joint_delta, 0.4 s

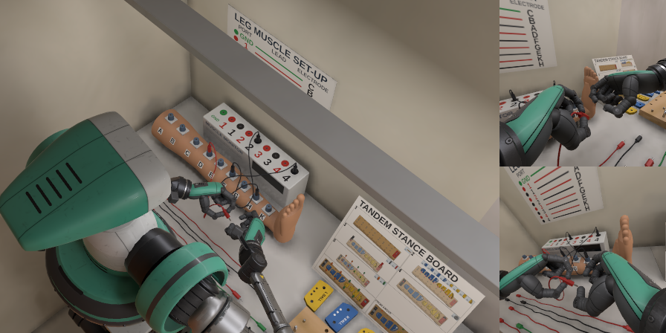R joints 28 65 -73 128 -7 -21 126, 339 -27 1010, 0 82 -57, 100 1 0, 12, tips 17 28 107, 17 66 108, 7 44 74, -10 40 66, -21 39 59. L joints -24 13 -13 126 50 -41 -8, 343 8 1001, 11 -70 -71, -90 23 -37, 1, tips 17 -34 106, 20 -56 108, 7 -45 64, -10 -42 57, -22 -41 52. Torso joints 417. Base. Camera -256 -584 2420, 44 38 -81, 71 -70 6

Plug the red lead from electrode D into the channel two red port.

R500500500499500501500499t500500500i500499500m500500500r500500500l500501499 L510508586556353405670499t502486492i502514491m500500499r499499499l500499499
